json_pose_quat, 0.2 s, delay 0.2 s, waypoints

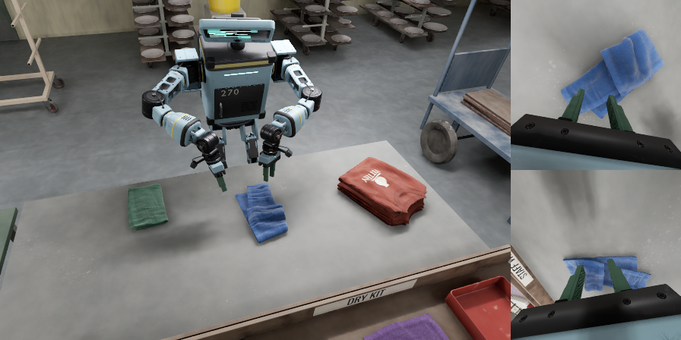R 620 -199 961, 32 20 -93, -94 -9 -34, 41. L 590 19 943, 20 -5 -98, 64 -75 17, 41. Base. Camera 1690 -373 2004, -72 21 -66, 26 96 3
{"right": {"position": [0.620, -0.199, 0.961], "rotation": [0.181, -0.735, 0.651, -0.054], "gripper": 0.041}, "left": {"position": [0.590, 0.019, 0.943], "rotation": [0.060, 0.932, 0.348, 0.085], "gripper": 0.041}, "base": [0.000, 0.000, 0.000]}

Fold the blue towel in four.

{"right": {"position": [0.611, -0.216, 0.966], "rotation": [0.161, -0.742, 0.651, -0.025]}, "left": {"position": [0.574, 0.014, 0.944], "rotation": [0.016, 0.975, 0.210, 0.066]}, "base": [0.001, 0.000, 0.000]}
